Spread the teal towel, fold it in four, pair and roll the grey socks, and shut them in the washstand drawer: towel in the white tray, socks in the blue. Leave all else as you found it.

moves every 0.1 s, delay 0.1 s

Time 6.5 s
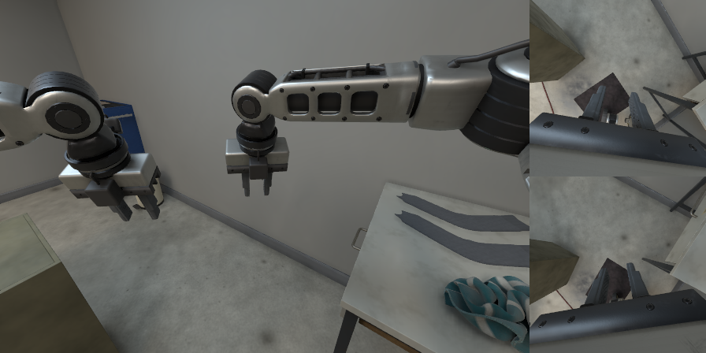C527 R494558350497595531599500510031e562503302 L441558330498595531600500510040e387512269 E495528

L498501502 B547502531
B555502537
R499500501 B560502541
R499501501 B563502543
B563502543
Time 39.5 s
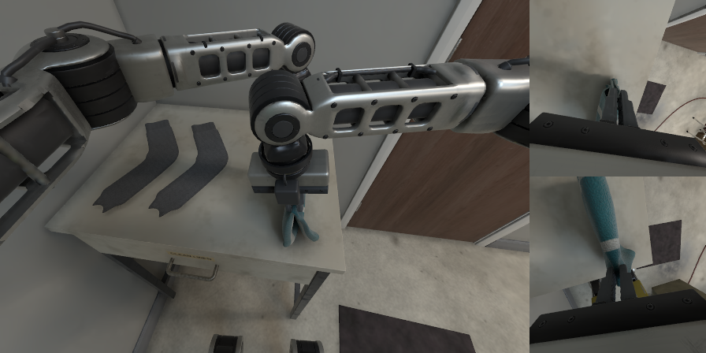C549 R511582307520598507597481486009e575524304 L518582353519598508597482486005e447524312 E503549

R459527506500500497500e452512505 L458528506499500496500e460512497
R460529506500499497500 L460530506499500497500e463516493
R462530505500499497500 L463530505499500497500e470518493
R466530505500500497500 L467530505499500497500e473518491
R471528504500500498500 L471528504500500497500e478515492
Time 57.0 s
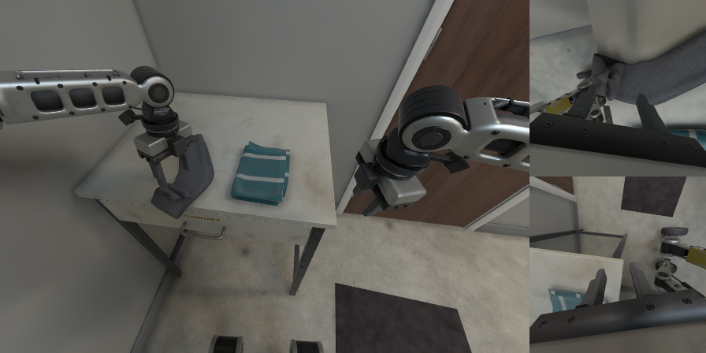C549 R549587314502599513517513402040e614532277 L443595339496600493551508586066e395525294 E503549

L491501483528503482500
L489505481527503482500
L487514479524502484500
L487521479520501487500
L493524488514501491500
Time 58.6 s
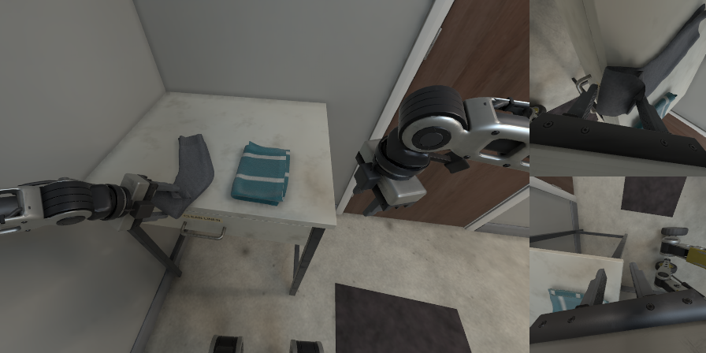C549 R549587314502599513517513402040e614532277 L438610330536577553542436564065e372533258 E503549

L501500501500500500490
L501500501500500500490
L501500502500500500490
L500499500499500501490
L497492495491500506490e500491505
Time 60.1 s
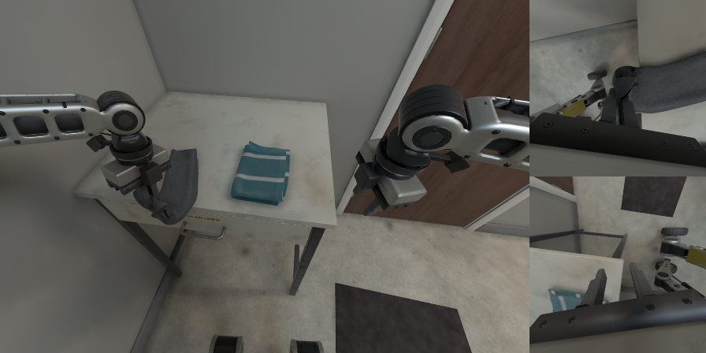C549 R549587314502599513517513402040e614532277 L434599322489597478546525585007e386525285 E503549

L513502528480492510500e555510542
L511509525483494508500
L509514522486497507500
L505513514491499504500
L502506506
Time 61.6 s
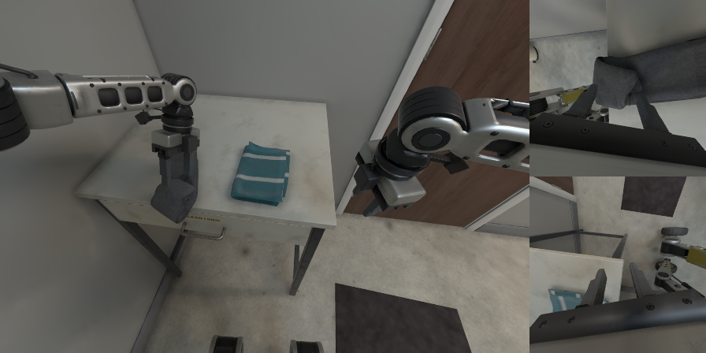C549 R549587314502599513517513402040e614532277 L442599341485592464535539585067e413529306 E503549

L499483499531502486500
L496489490530503485500e445491452
L493496482530506485500
L492502476529507486500
L491505474528507486500
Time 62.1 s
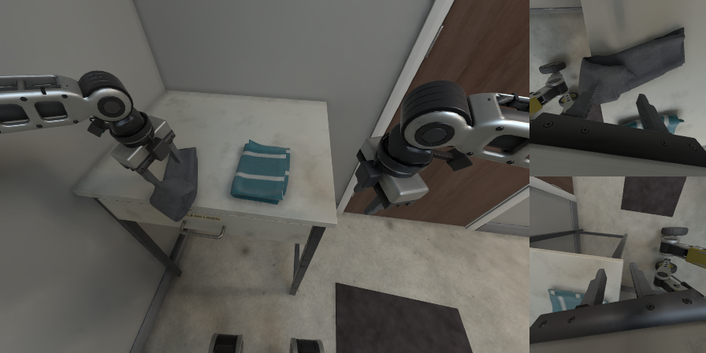C549 R549585314502599513517513402040e614531277 L440592338510597521542477587067e384522283 E503549

L489514474525505487500
L489522477522502488500
L494525486515501491500e492504469
L499524497509501495500
L504523508
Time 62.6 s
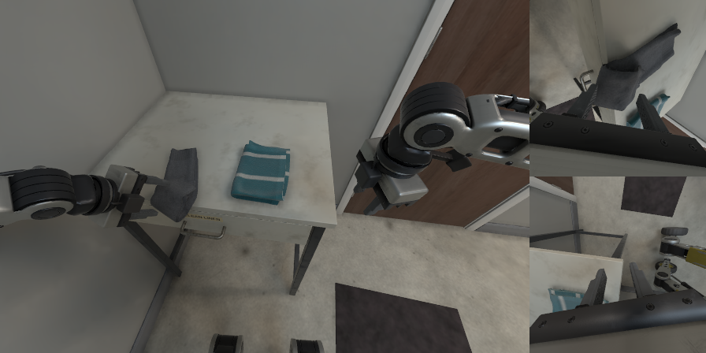C549 R549587314502599513517513402040e614532277 L436604327531577555538437567067e371529254 E503549

L507520512
L506511510
L502504504500500500500
hold
hold
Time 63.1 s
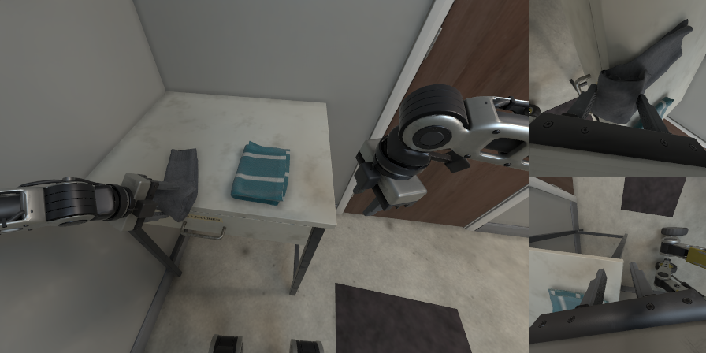C549 R549587314502599513517513402040e614532277 L438609331532577556538436567067e373531260 E503549

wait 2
L500499500500500500490
L500500501500500500490
L500500501500500500490
L500500501500500500490
L500500501500500500490
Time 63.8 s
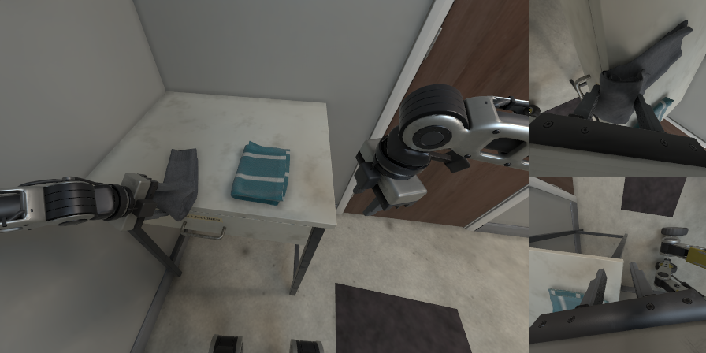C549 R549587314502599513517513402040e614532277 L438609331531577556538436567048e373531260 E503549

L500499500499500501490
L499494493491500505490
L497488482482500510490
L497489471477500513490
L496492465475501514490
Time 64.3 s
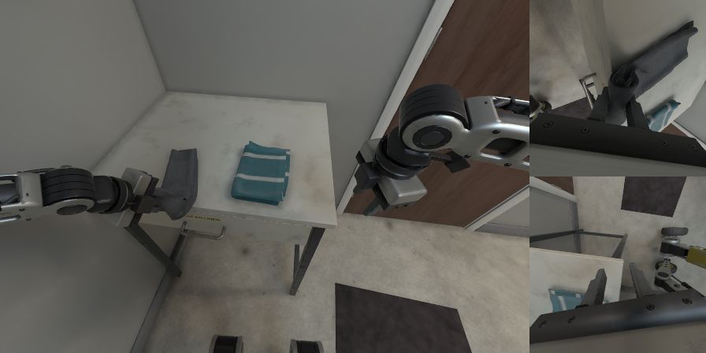C549 R549587314502599513517513402040e614532277 L437607328525586545542448575027e373529261 E503549

L495494466475500514491
L495493472475497513491
L497489489476493512493
Re500500500 L498485508477488510494e524488543
L500483521478485509494
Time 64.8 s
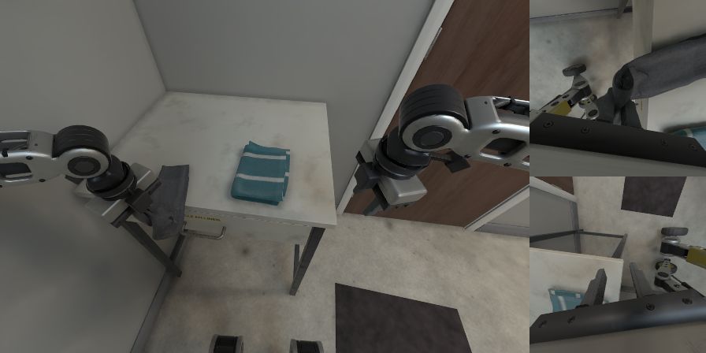C549 R549587314502599513517513402040e614532277 L435601314500600498543501590012e380524277 E503549

L501483526478484509494
L502488529478483507494
L502495530479482504500
L501502529482484503500
L501507528484487503500
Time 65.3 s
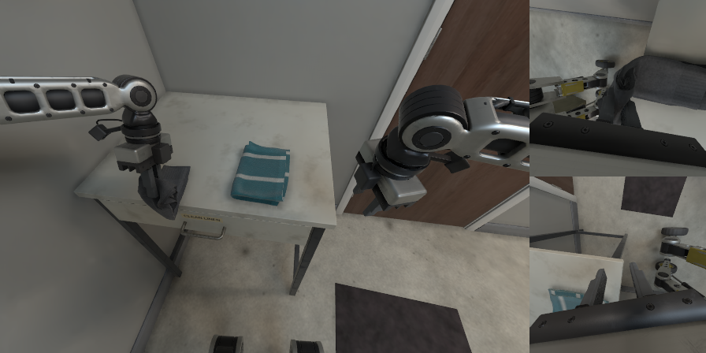C549 R549587314502599513517513402040e614532277 L436595327495592461515539591011e395523294 E503549

L500513525487492502500
L500517521489496501500
L499513512494499501500
hold
hold
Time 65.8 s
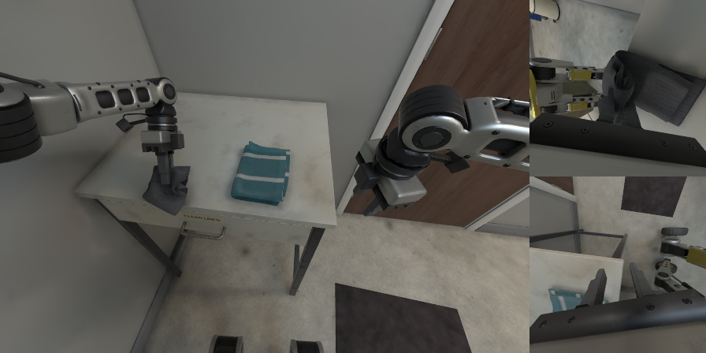C549 R549587314502599513517513402040e614532277 L437601339499581441503559581011e415533306 E503549

hold
hold
hold
L500500501499500500540
L500499502500500500540
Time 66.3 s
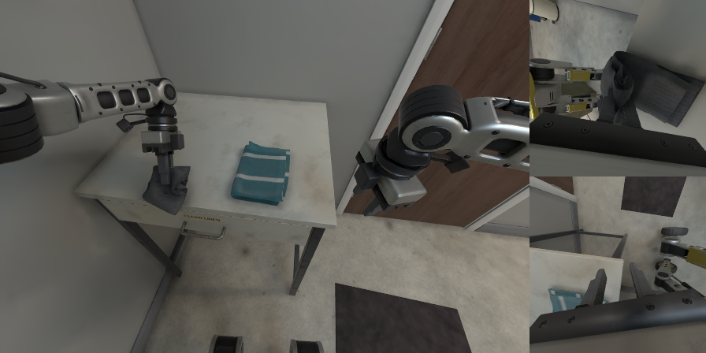C549 R549587314502599513517513402040e614532277 L436601339499581442502558581011e415533306 E503549

L500498506503499500540
L500496511508499500521
L500493514517500500500
L500488515524500500500e466474485
L500484510528501499500e459471476
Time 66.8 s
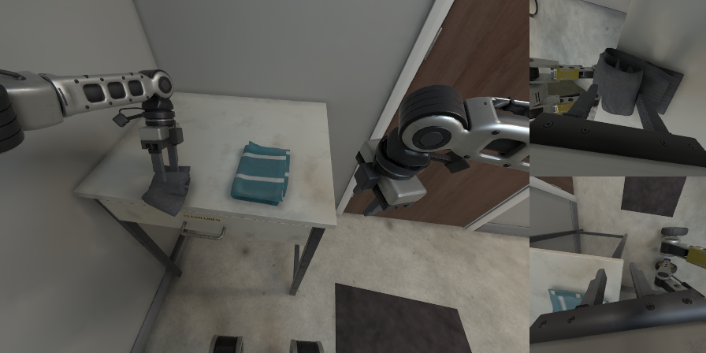C549 R549587314502599513517513402040e614532277 L436599344499590457502543590066e411530305 E503549

L499483503529502498500
L498487495529505497500
L498492487529508496500
L497498481528512495500
L497502477527515494500
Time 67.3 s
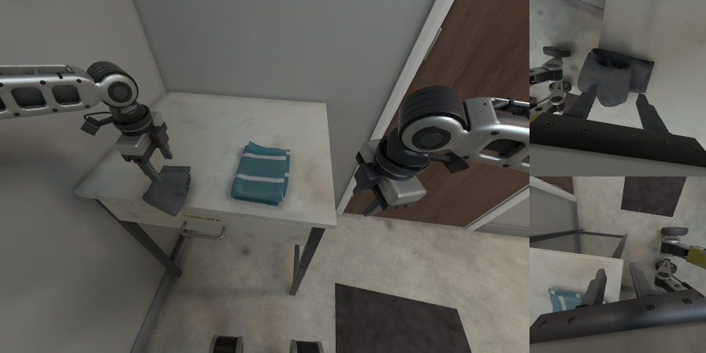C549 R549587314502599513517513402040e614532277 L435593342503599511511489599066e388520288 E503549

L496506474526515495500
L495509473525512495500
L495516475523508494500
L494522478519504494500
L497523488513502496500
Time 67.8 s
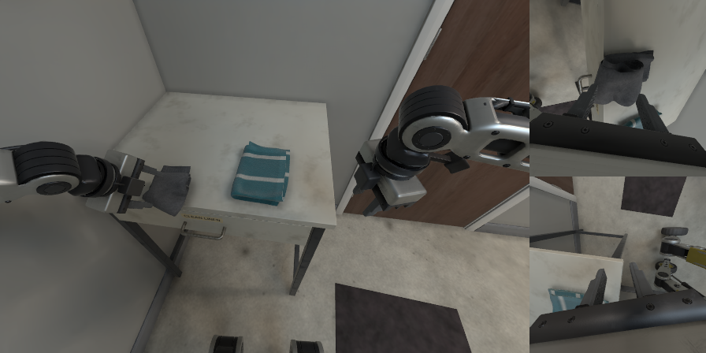C549 R549587314502599513517513402040e614532277 L432598329518583552527445579066e372527258 E503549

L500522500508501498500
L503521509504501499500
L505519513
L504512510
hold
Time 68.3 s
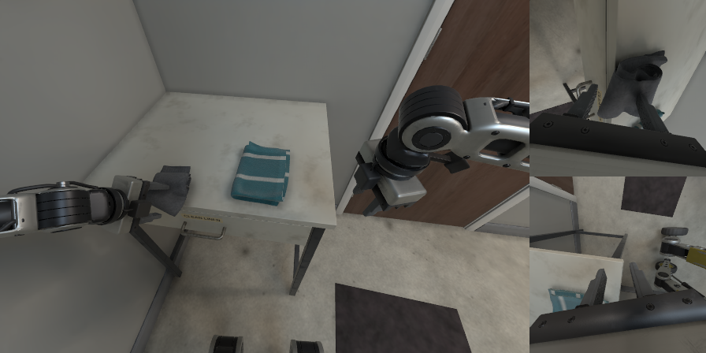C549 R549587314502599513517513402040e614532277 L433609331522577560526436572066e372530258 E503549

hold
hold
L500500501
hold
hold
hold
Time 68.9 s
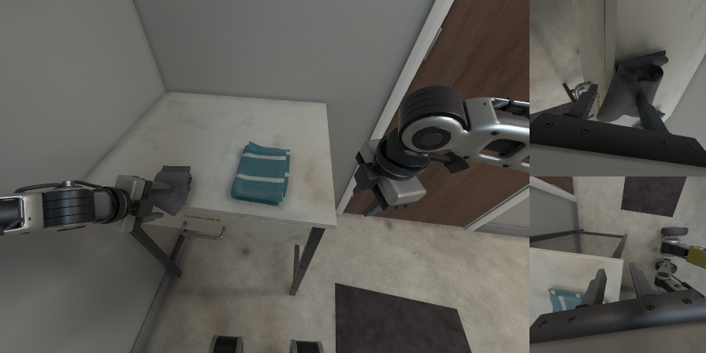C549 R549587314502599513517513402040e614532277 L433610331522577560526436572066e372531259 E503549

L500500500500500500460
L500500500500500500460
L500500501500500500460
L500500501500500500490
L500500501500499500493
L500500502500499500492
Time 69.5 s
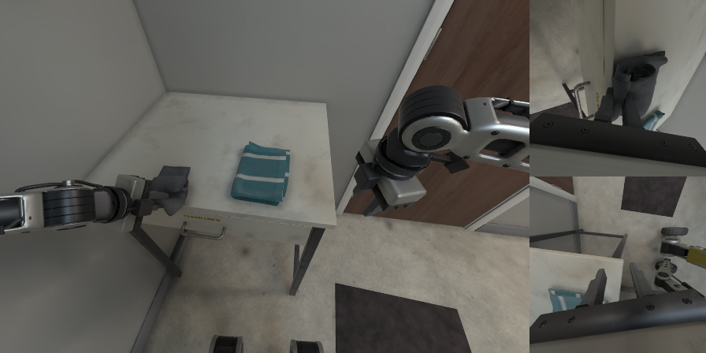C549 R549587314502599513517513402040e614532277 L433610331522577560526436572016e372531260 E503549

L499501500498500501495
L497497494490500504495
L497491487482499506495
L499488487477499507500
L500486494474497508500
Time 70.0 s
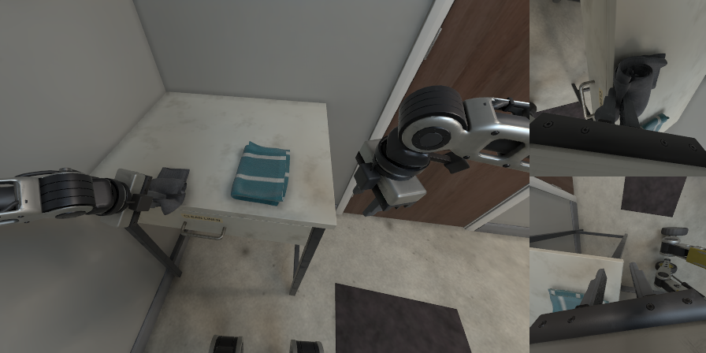C549 R549587314502599513517513402040e614532277 L433607329518585550528447580009e373529261 E503549

L502485502471495508500
L504483507470494508500
L505482509471494508500
L505482510471493508500e536486547
L505485514472492507500
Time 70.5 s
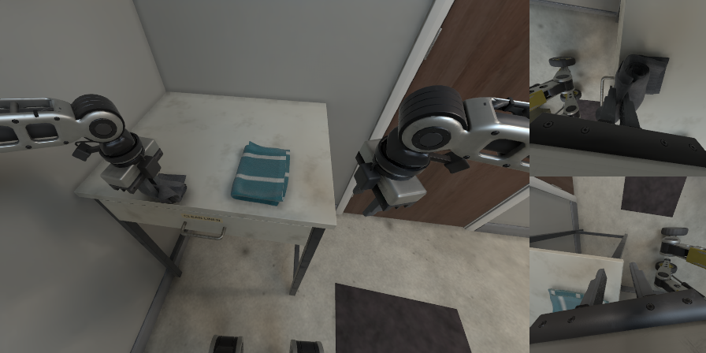C549 R549587314502599513517513402040e614532277 L434599330502600502524498597008e383523281 E503549

L504489520475491505500
L502494524478489503500
L500500525483490502500
L500505525487492502500
L499508524490493502500
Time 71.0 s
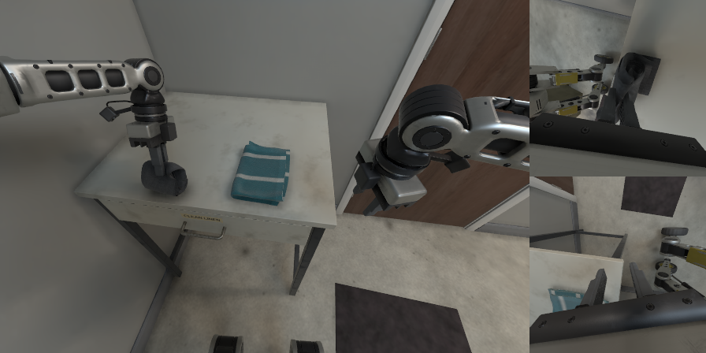C549 R549587314502599513517513402040e614532277 L436594341498591459507541591008e406523302 E503549

L499513522495495501500
L499519520
L498515514500499501500
hold
L499501501
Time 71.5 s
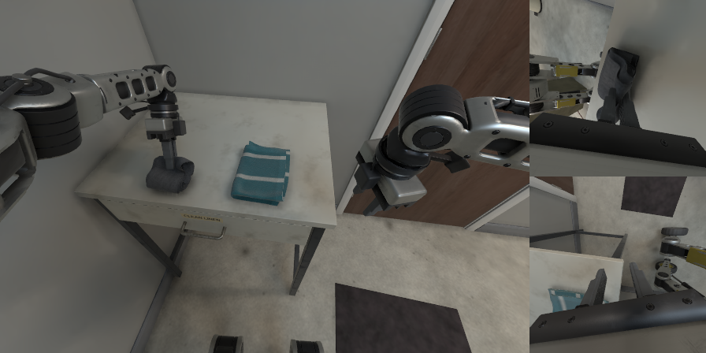C549 R549587314502599513517513402040e614532277 L436601352500586450501550586008e427535310 E503549

hold
hold
L499499501500500500540
L499499502500500500540
L500498505502500500540
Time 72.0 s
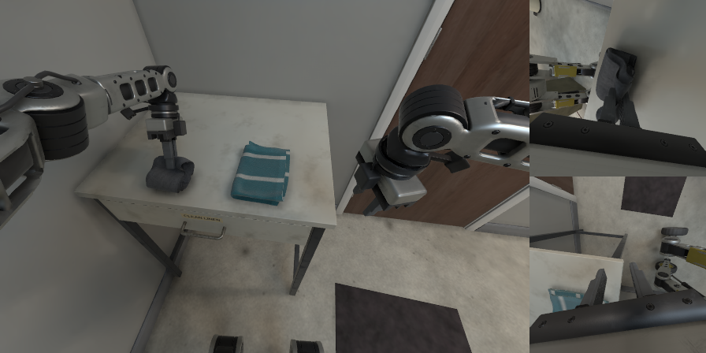C549 R549587314502599513517513402040e614532277 L435601352500587450501550587012e428535310 E503549

L500497509505500500514
L500493514511499500500
L500490516516500500500
L499487512519500500500e457471488
L500485506521500500500
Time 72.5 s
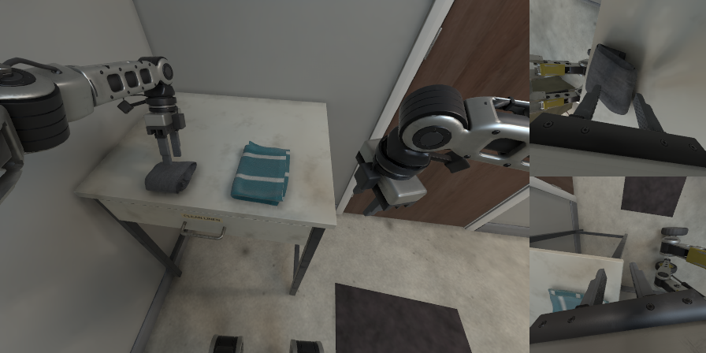C549 R549587314502599513517513402040e614532277 L435598358500593464500536593056e421530309 E503549

L503484499521501499500
L507483493522504499500
L512483487522507499500
L517483480522510498500
L517487480518510498500e475488476
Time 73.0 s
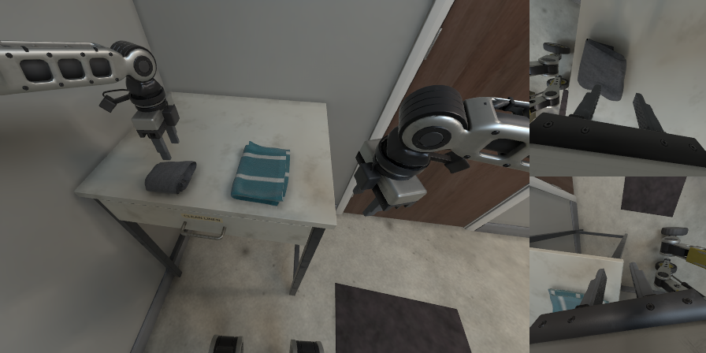C549 R549587314502599513517513402040e614532277 L439588356500600508507492599056e395516293 E503549

L511494489509506499500e488495488
L504499497e498499498
hold
hold
B498500499
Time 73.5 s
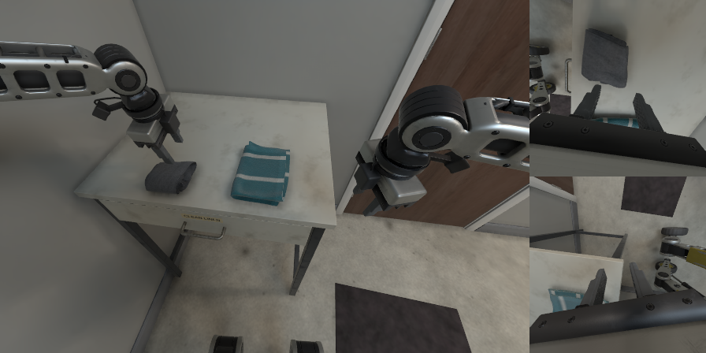C549 R549587314502599513517513402040e614532277 L442586352503598521514479597056e392514290 E503549

B489500496
B474500490
B458501484
B449501481
B446501480
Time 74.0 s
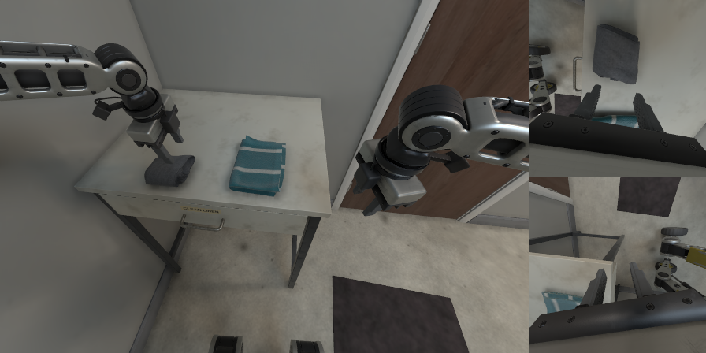C549 R549587314502599513517513402040e614532276 L442586351503598520514480597056e392514290 E503549

B450501481
B460501485
B476500491
hold
hold
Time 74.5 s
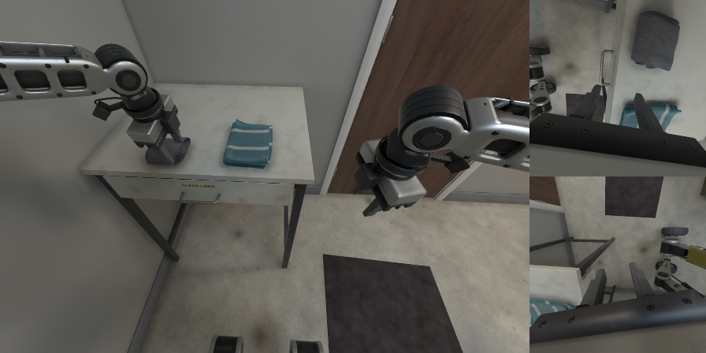C548 R549587314502599514517513402040e614532278 L442585352503598521514479597056e392514291 E503549

hold
hold
hold
hold
L502518491504498500480
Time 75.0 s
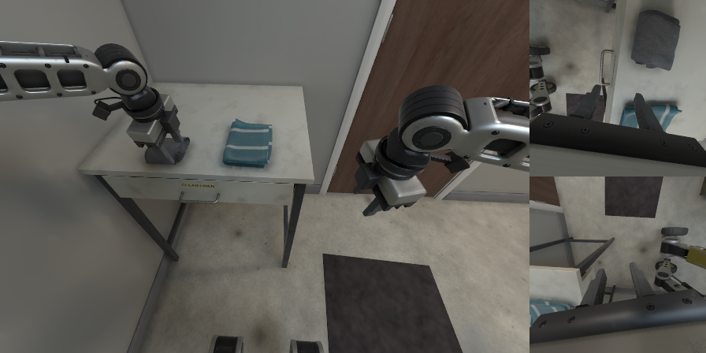C549 R549587314502599513517513402040e614532277 L442586352503598520514479597056e392514290 E503549

L505535482509496499500
L506542478510495499500
L506541480510495499500
Re500499500 L505542484510497498500e494530495
L503543489509498498500e494537493
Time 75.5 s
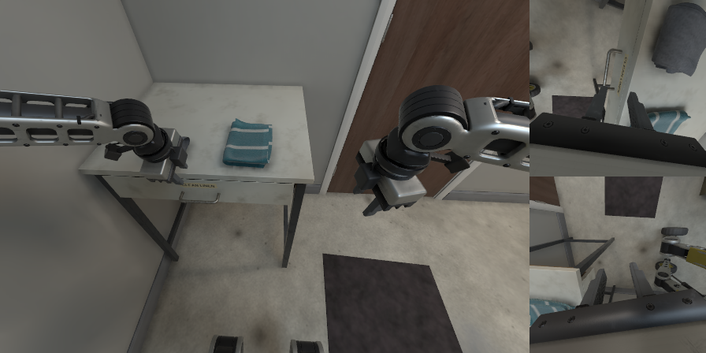C549 R549587314502599513517513402040e614532277 L445602344502594534508466594036e389521288 E503549

L501541495508499499500e498539494
L501537500506499500500e501536495
L500531503505500500500e503529496
L500526506e504526496
L500522508502500500500e505522498
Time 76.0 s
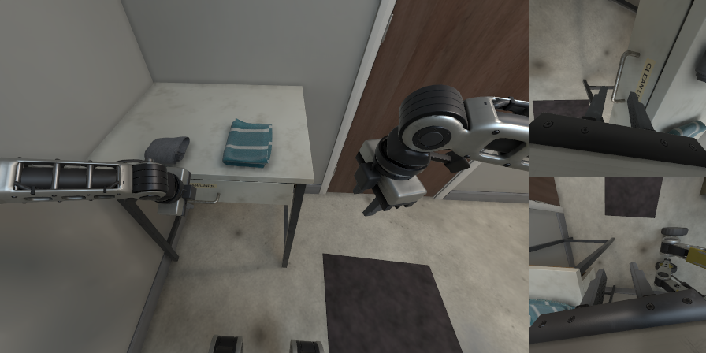C549 R549587314502599513517513402040e614532277 L446623341502589546505454589036e388540285 E503549

L500519509e506517500
L501517510e507517500
L501516509e507517499
L500511505e504510499
Le501503499
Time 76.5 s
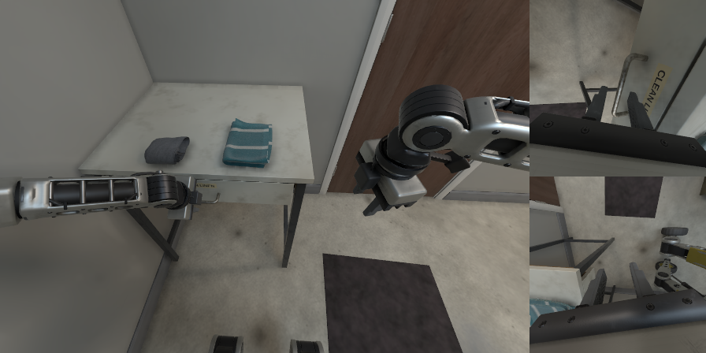C549 R549587314502599513517513402040e614532277 L446634346502588547505453588036e392551285 E503549

hold
hold
L500500499500500500465
Le499504497
L500500499
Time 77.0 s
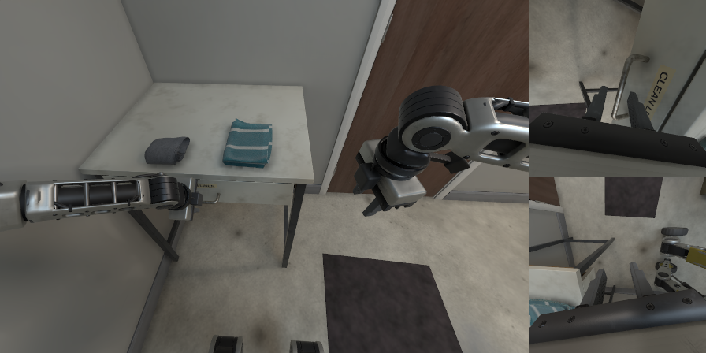C549 R549587314502599513517513402040e614532277 L446635346502588547505453588021e392552285 E503549

L500500497499500500500e498503496
L499500487496500500500e496501495
L499500476492500500500
L498500469489500501500
L498500465487500501500
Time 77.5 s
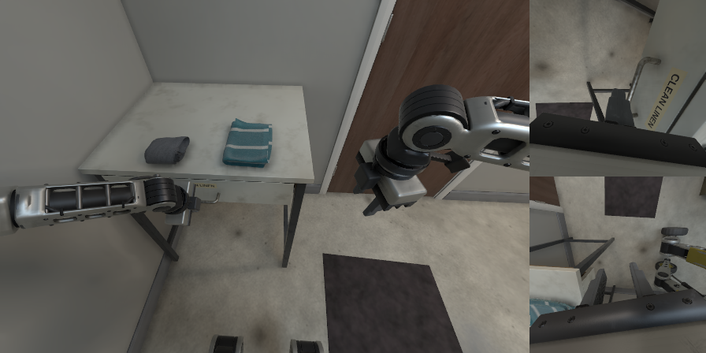C549 R549587314502599513517513402040e614532277 L445634337502593538505462592000e389552282 E503549

L498501461486500501500
L497501459487500501500
L497501456489500500500e491494491
L497500455491500500500e490494489
L497500454494500501500e490497486
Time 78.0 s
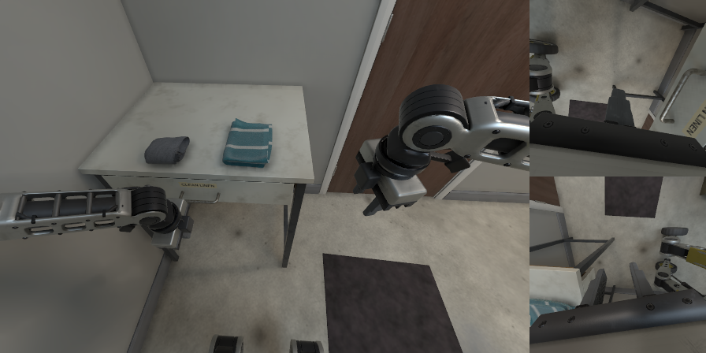C549 R549587314502599513517513402040e614532277 L444635316501598518506482598000e386550278 E503549

L498501453495500501500e490498485
L498500453496500500500
L497500454497500500500
L497500456498500500500
L498500459498500500500
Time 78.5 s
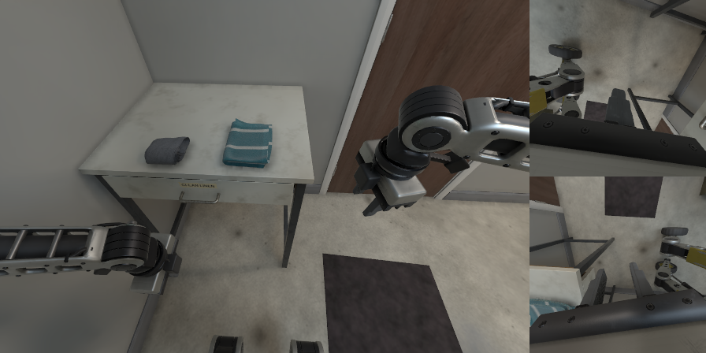C549 R549587314502599513517513402040e614532277 L443635289500599511506489599000e379549267 E503549

L498500464498500500500
L498500470
L499500482
hold
hold
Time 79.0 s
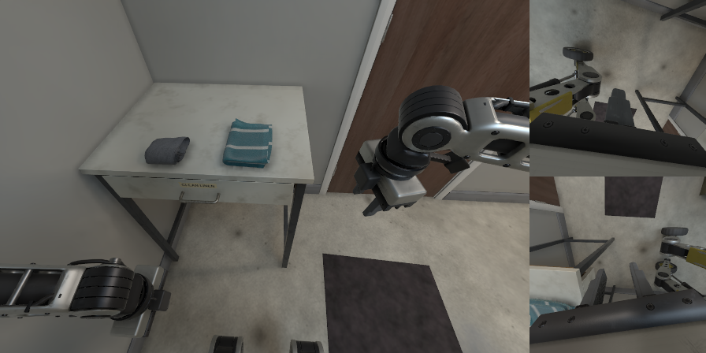C549 R549587314502599513517513402040e614532277 L442635276501600509506491599000e377549262 E503549

hold
hold
L501498522504500500535
L503495545508500500500
L504494553509500499500
L503494553509500499500
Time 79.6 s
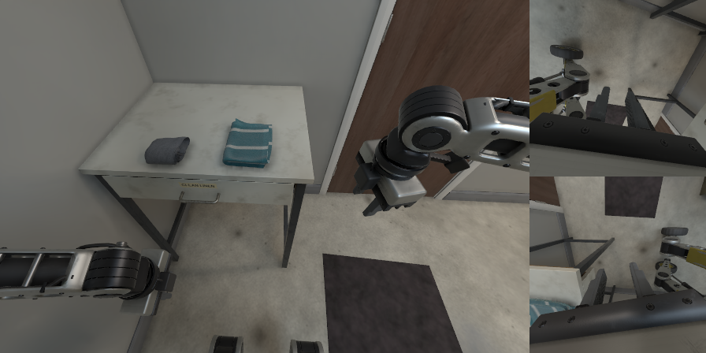C549 R549587314502599513517513402040e614532277 L443633289501599516506484598035e378549264 E503549

L503493552510500499500
L503493552510500500500
L503493553510500500500
L503493553510500499500e509501516
L503494552509500499500
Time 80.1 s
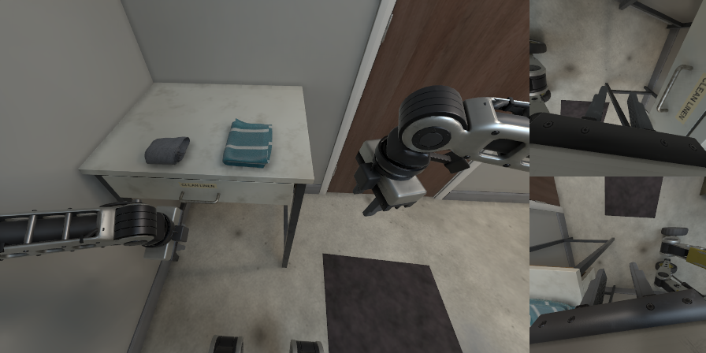C549 R549587314502599513517513402040e614532277 L444630317502594534505466594035e382551271 E503549

L503496550509500500500
L502500546508500500500
L502506539506500500500
L502511531504500499500e513506513
L501516524
